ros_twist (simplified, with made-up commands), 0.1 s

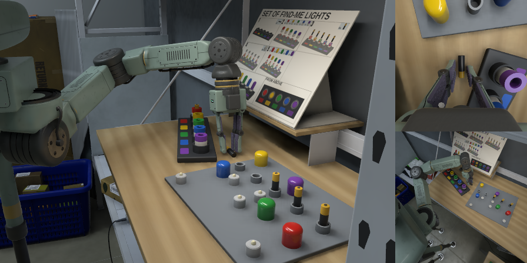R 691 40 22, 1 -18 -98, -100 -10 0, 24. Base. Camera 426 -828 376, 19 92 -33, 98 -20 -1

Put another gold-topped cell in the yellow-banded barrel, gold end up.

twist: {linear: {x: -0.004, y: 0.015, z: -0.001}, angular: {x: 0.00, y: 0.00, z: 0.00}}
gripper: {position: 0.024}
cmd_vel: {linear: {x: 0.000, y: 0.000}, angular: {z: 0.00}}
